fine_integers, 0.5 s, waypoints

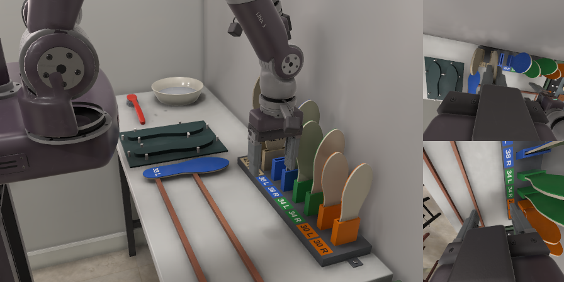R 438 -178 163, 0 0 -100, 100 0 0, 71. L 546 21 302, 30 0 -95, 0 -100 0, 9. Base. Camera 69 -830 598, 30 84 -46, 94 -34 0
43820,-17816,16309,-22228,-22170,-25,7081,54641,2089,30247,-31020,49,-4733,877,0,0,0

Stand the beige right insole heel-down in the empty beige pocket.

43755,-17817,16280,-22224,-22165,-15,7081,54641,2089,28647,-31000,52,-4699,0,-21,29,2
